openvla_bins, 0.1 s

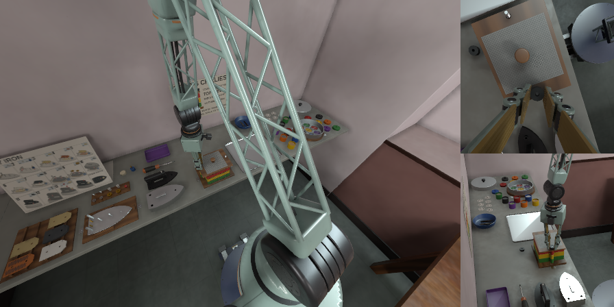R -175 59 876, -1 66 75, -1 75 -66, 28. Base. Head -28 49. Camera 838, 0 -66 -75

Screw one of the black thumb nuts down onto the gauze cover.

128 128 128 128 149 152 26 128 128 128 128 128
